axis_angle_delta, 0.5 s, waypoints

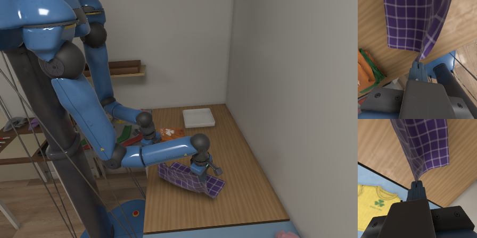R 486 -218 192, 9 13 -99, 72 68 16, 2. L 293 -1 172, 14 -1 -99, -72 -69 -10, 2. Camera 319 -837 895, 10 84 -53, 99 -15 -5

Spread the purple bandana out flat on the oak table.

right position: 2.0 1.2 -3.9; rotation: 0.86 -0.52 0.03 0.7; gripper: 0.1
left position: 0.9 0.2 -2.1; rotation: 0.15 0.99 0.05 1.1; gripper: 0.0
